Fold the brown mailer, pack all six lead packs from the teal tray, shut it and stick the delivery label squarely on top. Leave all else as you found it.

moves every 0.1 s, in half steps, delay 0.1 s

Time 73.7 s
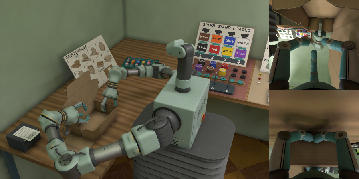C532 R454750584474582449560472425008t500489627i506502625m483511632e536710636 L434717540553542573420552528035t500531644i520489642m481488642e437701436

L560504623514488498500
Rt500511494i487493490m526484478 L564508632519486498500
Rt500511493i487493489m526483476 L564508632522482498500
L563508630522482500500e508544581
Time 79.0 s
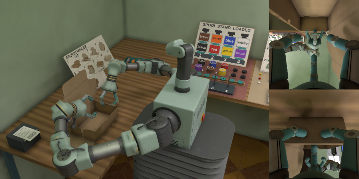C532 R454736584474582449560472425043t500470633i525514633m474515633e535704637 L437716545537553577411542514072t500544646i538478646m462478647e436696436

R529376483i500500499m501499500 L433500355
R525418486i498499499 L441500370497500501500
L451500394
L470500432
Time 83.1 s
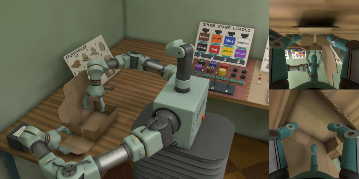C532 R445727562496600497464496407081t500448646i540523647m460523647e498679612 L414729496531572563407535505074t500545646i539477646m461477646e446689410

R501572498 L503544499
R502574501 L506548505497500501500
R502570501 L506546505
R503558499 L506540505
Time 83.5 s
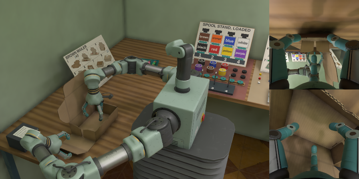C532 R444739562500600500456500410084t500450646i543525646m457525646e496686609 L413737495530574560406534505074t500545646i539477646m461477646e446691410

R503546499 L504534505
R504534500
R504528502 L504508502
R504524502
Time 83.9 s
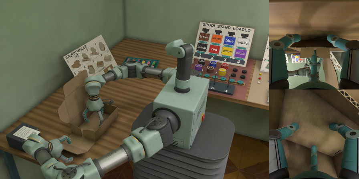C532 R444748561500600500456500410084t500450646i543525646m457525646e496692609 L414743496530574560406534505074t500545646i539477646m461477646e446694411

R502520501
R502518501 L502498501
R504518502
hold
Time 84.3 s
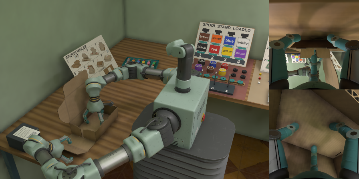C532 R444749561499600500456499410084t500450646i544525646m457525646e497693609 L414743496529574560406534505074t500545646i539477646m461477646e446694411

R504518502i500501502m499501501
hold
Ri500502502
hold
Rt500500501m499502501
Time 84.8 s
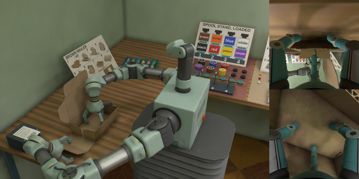C532 R444749561499600499456499410084t500449646i543524646m457524646e497694609 L414744496529574560406534505074t500545646i539477646m461477646e446694411

Ri501502502 L501496503
Ri501503502
hold
Rm498502501
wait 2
L512500524
Ri501504501m498503501 L523504546
L532504564
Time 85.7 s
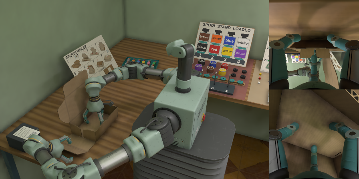C532 R444749561500600499456499410084t500450647i543524647m457525647e497693609 L414744497529574560406534504074t500545646i539477646m461477646e446694411

L532500564
Rt500500499 L528482559506500497500
Rt500499499i502504501 L525464551515500492500
Rm497503500 L520448540522500489500t500501500
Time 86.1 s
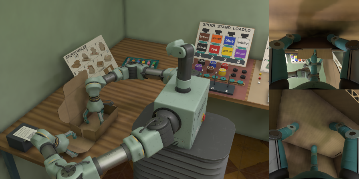C532 R444749562499600499456499410084t500450647i544525647m457525647e497693609 L419744507530574560406534505074t500545646i539477646m461477646e444696415

L517442532523500490500e499500502
L515442528523500490500
Rm496503501 L516444531523500490500
L520450540518500491500
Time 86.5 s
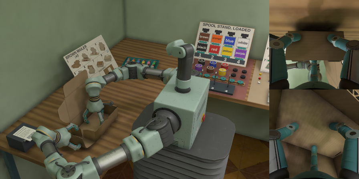C532 R444749561499600499456499410085t500449646i544524646m457525646e497694609 L422735513534564569408538509076t500546646i541478646m461477646e444696416

Rt500501501i501505501 L523454546i497498500
Rm496504501 L528458555
L530464559i497498501
L532472564
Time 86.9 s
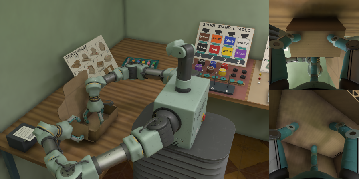C532 R444749562499600499456499410084t500449647i544525646m457525646e497694609 L425727519536558573410541512076t500546646i540477646m461477646e443696418

L532480564
L531488566
Rm495503501 L531496561i499500500
Ri502505502 L523500543
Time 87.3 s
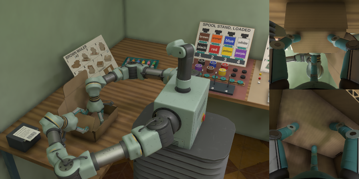C532 R444749562499600499456499410084t500450647i544525646m457525647e497693609 L430723530536558573410541512075t500546646i538476647m460477647e440695424

L510500519t500496498i496503496m504502498
L492498480t500493494i496504494m509505490
L472494441i497504494m505503494
L451488398492500503500t500495494i497503494m504502494
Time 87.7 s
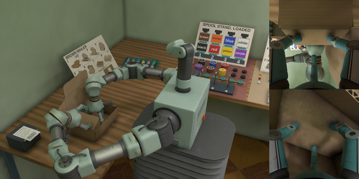C532 R444749562500600499456499410084t500450647i543525647m457525647e497693609 L432723534536558573409541512065t500542644i534479643m465480643e439696427

L437486370482500509500t500493497i494504499m506503499
L430492358476500512500t500483494i480511493m520512492
Ri503505501 L431504359473500513500t500476489i471517485m528517484
Rm494503501 L444522383477500510500t500483491i477513486m521513486
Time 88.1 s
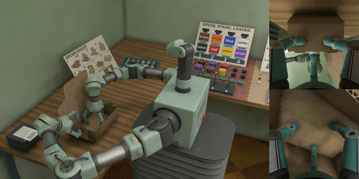C532 R444749562500600499456499410084t500450647i543525647m457525647e497693609 L423722515533564569408538509043t500530637i526485638m475485637e443691417

Rt500499500 L460540416479500510500t500515504i516491503m484490505
Rm494503500 L483568464i524486509
L501588503t500516505m480488508
Ri503505500m494504500 L519590537
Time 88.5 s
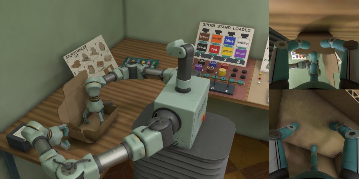C532 R444749562499600499456499410084t500450647i543525647m457525647e497693609 L415728499529573561406534505038t500531636i522488635m478487635e445688411

Rt500500499 L527574552
L524544544
Ri503505501m496503501 Lt500500499
L504506509t500501500
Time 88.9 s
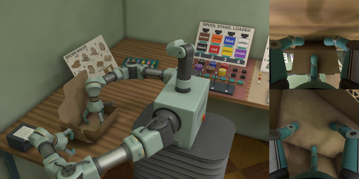C532 R444749562499600499456499410086t500450646i544525646m455526646e497694609 L418741505530574561406534505054t500535637i531483637m470483636e444694414

Rt500500501m496502501
hold
Rm497502501 L502498501
L506488510e494488508
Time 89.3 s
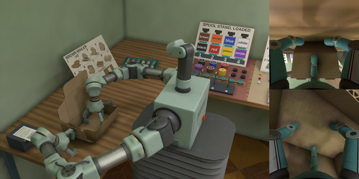C532 R444749562499600499456499410086t500450646i544525646m455526646e497694609 L419742506529574561406534504055t500536637i531483637m470483636e444695415

L515472528e490486515
L523458548e485484524
L531454561e480486535
Ri503506502 L533460567e481492537
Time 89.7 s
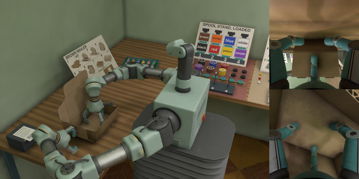C532 R444749562499600500456499410086t500450647i544525646m455526647e497693609 L420739509529574561406534504055t500536637i531483637m470483636e443693416

L536470570e479496545
Rm498501501 L536480573e479502550
L536490573m499499501e479504554
L535502568496500503500e480502552
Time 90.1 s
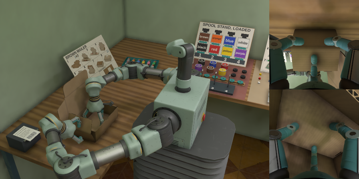C532 R444749562499600499456499410086t500450647i544525647m456526647e497693609 L426734521529574560406534504055t500536637i531483637m470483636e440692422

L528516555488500505500m498499501
L520528540485500508500t500497498i499500500m499500500
L513540523486500506500t500495498i494503498m505503498
Ri504506501 L508546511488500505500t500489496i486508494m513508495
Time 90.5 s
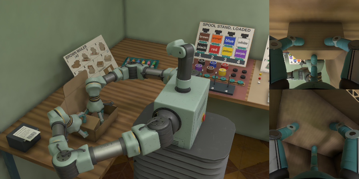C532 R444749562499600499456499410085t500450647i544525647m456526647e497693609 L430735530528577557405532503054t500535636i531482637m470483636e437692430

Rm499501500 L503548504491500504500t500492497i488506495m511506496
L503544504491500504500t500498499i495502496m507504495
Rm499501500 L503536504t500501500i501498500m503501497
L502528501i502498501m502501499
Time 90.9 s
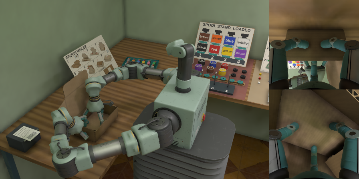C532 R444749562500600499456499410086t500449647i544525647m456526647e497693609 L430742531525581553404529501035t500526632i521490631m477486632e436693433

L501522498t500493499i495502499m508505498
Rm499500501 L501518498t500492498i493503498m509506497
L501518498i493503497m510506496
L501518498i494502498
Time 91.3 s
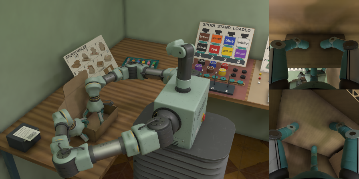C532 R444749562500600499456499410086t500450647i544525647m456526646e497693609 L430745531525582552404528501033t500525631i519490630m476486632e436694433

Rm500500501 L501520498t500495498m511507495
Ri504507501 L502522496i496501499m512507495
L502526496
Rt500499500m500499500 L502526496t500497500i496501499m513508495
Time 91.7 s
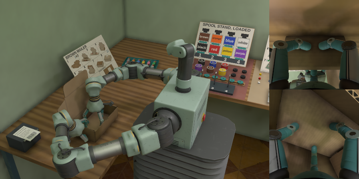C532 R444749562499600499456499410085t500450647i544525647m456526647e497693609 L430746531524582552404528501027t500521629i516493628m477486631e436695433

L500526496t500497500i496501499m513508494
L500526496m514509494
L500526496i497500499m514509493
L500522496t500496500i495501499m516510492
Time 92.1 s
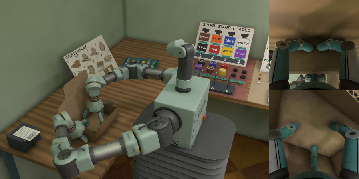C532 R444749562500600499456499410086t500450647i544525647m456526647e497693609 L430749531525582552404528501021t500517627i512495626m478487631e437696433

Rm501498501 Lt500495500i495502499m516510492
Lt500495500i495502499m517510491
Lt500495500i494502499m517510491
Lt500495499i494502498m518511490
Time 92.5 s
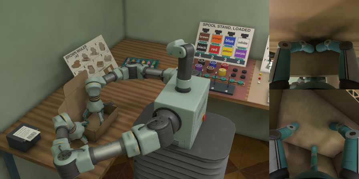C532 R444749562499600499456499410086t500450647i544525647m456526647e497693609 L430750531524582552404528501013t500514626i508497625m482489630e437697433

Lt500494499i494502498
Lt500493499i494502498m519512489
Rm501498500 Li493502497m519512487
R504516500
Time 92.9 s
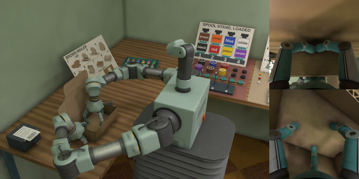C532 R444749562499600499456499410086t500449647i544525647m456526647e497693609 L430750530524582552404528501009t500511627i506498625m483489632e437697433

R504500500 Lt500493497i492503495m521513485
R504478500t500504500i498501500m504497500
R503444499t500505500i496498500 Lt500492496i491504494m522514483
R501408498t500505500i497497500m505498500
R503382499501500503500t500504500i497496500
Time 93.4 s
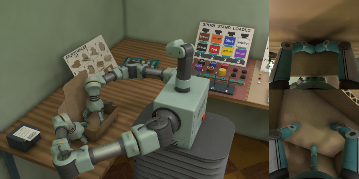C532 R444747562500600500456500410081t500452647i542526647m458523647e496691609 L430750530525582551404528501008t500511627i506498625m483489632e437696433

R504378497497496505500t500506499i493495499m508496499 Lt500491496i490505493m523514482
R502386492484480523500t500519495i476486493m524486493e518464530 Lt500491495i489505492m524515481
R498404481471464543500t500499500i499499500m499500500
R492432467460450560500 Lt500490494i488506491m524515479
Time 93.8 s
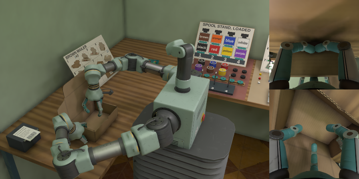C532 R444728561496600498458497409057t500463645i532519645m470518645e496680610 L430750530524582552404528501008t500511627i506498625m484489632e437696433

R484458453453446568500m488507503
R476478442452444570500 Lt500489494i487506490m525516478
R472490441452444570500
R472496441452444570500i501501500 Lt500488493i486507489m526516476
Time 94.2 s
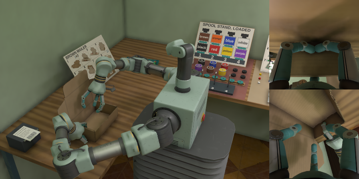C532 R440719553467589469493465407071t500456646i537521647m463522647e505692619 L430750530524582551404528501008t500511627i506498625m484489632e437696433

R471502442452444572500
R471504442452444572500
R470508444452446570500
R469512448458454559500
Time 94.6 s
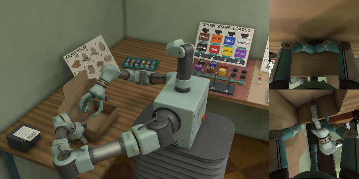C532 R435718542453559435540448424072t500456646i538522647m462522647e513715618 L430750530524582551404528501008t500510626i506498625m484489632e437696433

R470518453466464548500
R479532467480478530500
R489544478490490515500
R497542492
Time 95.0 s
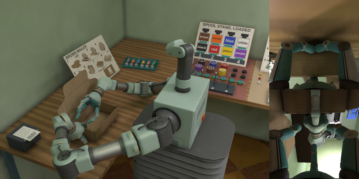C532 R430720534457530415570452448072t500456646i538522647m462522647e515730609 L430750530524582551404528501008t500510626i506497625m484489632e437696433

R501534498
R504524502
R504520502
R504522502
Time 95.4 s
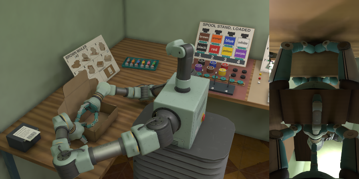C532 R429726533457527414572453449071t500457646i538522647m462522647e516734607 L430750530524582551404528501008t500510627i506498625m484489632e437696433

R504528500
R504532500i502498500 L505508498501502498500
R507536499t500496501
L505508498
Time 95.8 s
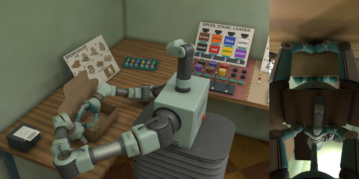C532 R429727533457526414573454449068t500460646i534525646m462522647e517735607 L430750530524582551404528501008t500510626i506498625m484489632e437696433

hold
R502500501t500501500i503499501
Rt500501500
R502498501
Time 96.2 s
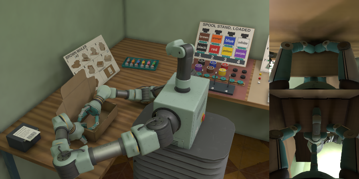C532 R430731533458528414572452449072t500455647i538521646m462522647e518736607 L430750530525582552404528501008t500510626i506498625m484490632e437697433

Ri500501500
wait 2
R502502501 L504514500
R502506501i499501500 L505520498
hold
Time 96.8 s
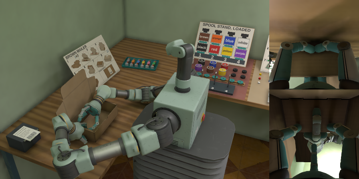C532 R430732533458528414572452449072t500456647i539522647m462522647e518736607 L430750530525582552404528501008t500510626i506497625m484490632e437697433

L505520498
Lt500489494m526516477
R501500498
hold
hold
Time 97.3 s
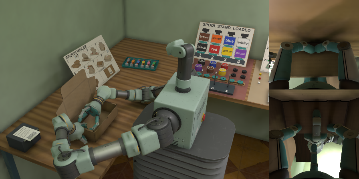C532 R430733533458528414572452449072t500456647i538522647m462522647e518737607 L430751530525582552404528502008t500510626i506497624m484489631e437697433

hold
hold
R500498500i500500499
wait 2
R500504500 L505524498
R500508500i500500501 L505530498
hold
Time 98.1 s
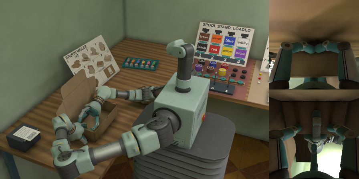C532 R430733533457528414572452449072t500456647i538522646m462522647e518737606 L430751530525582552404528502008t500510626i506497624m484489631e437697433

L505530498
hold
Li486508491
Ri502499501
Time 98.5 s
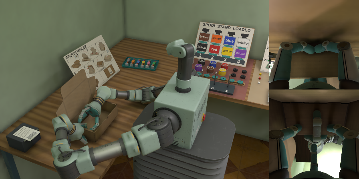C532 R430733533458528414572453449071t500456647i537523646m462522647e518737606 L430751530525581553404528502007t500509625i506496623m484489631e437697433

Ri502498501 Lt500490496
Rt500499500
Ri503498501
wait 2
R499508497i503499500 L505532498
R499512497 L505534498
L505536498
hold
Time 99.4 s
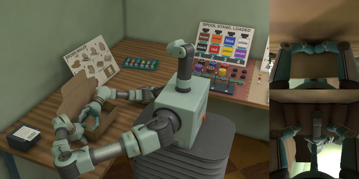C532 R430734533458528414572453449072t500456647i539522647m462522647e518737606 L430751530525581553404528502007t500509625i506496623m484489631e437698433

R502510496
hold
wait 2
R501512498i501500501 L506532497
R501516498 L506534497
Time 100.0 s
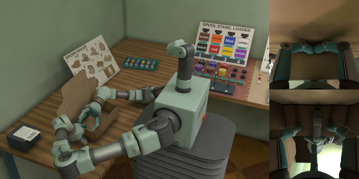C532 R430734533458529414572453449072t500456647i539521646m462522647e518737606 L430752530525581553404528502007t500509625i506496623m484489631e437698433

hold
hold
Rt500501500
R500512496
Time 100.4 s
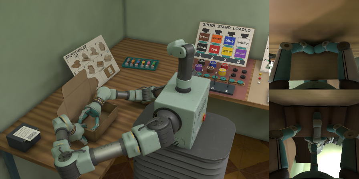C532 R430735534458529414572453449071t500456647i537522646m462522647e518737606 L430752530524582553404528502007t500509625i506496623m484489631e437698433

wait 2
R504488502i504499501 L506530497
R506464505 L506526497
R505438507 L506522497
R502428505t500499500i499500500 L506518497
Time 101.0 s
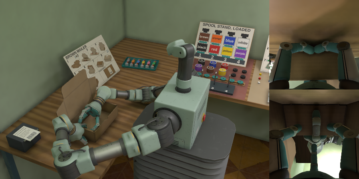C532 R430733534458529414572452449072t500457647i540521647m462522647e518737607 L430752530525582552404528502007t500509625i506496623m484489631e437698433

R497442492
R494464481
R494482481
hold
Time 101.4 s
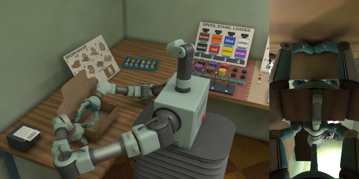C532 R430724533458528414572452449072t500456647i539522647m462522647e516733608 L430752530525582552404528502007t500509625i506496623m484489631e437698433

L505520498
hold
hold
hold
Re498480517
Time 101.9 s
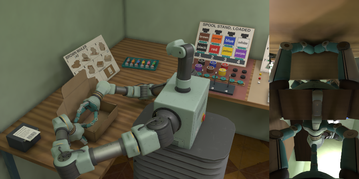C532 R429723532458528414572452449072t500456647i539522647m462522647e515732608 L430752530525582552404528502007t500509625i506496623m484489631e437698433

Re497462532
Re498446544
Re496444543
Re494442537
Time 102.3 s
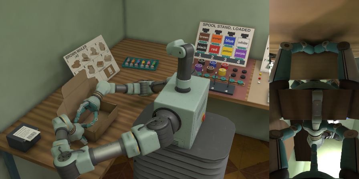C532 R429723532458528414572452449072t500456647i539522647m462522647e515728612 L430752530525582552404528502007t500509625i506496623m484489631e437698433

Re495450531
hold
hold
hold
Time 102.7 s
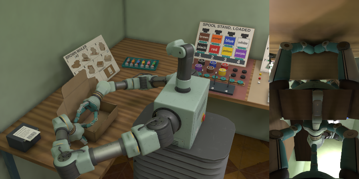C532 R429723532457528414572452449072t500456647i539522647m462522647e514719617 L430752530525582552404528502007t500509625i506496623m484489631e437698433

hold
R499504497
R499510493
R499516493
R500518496
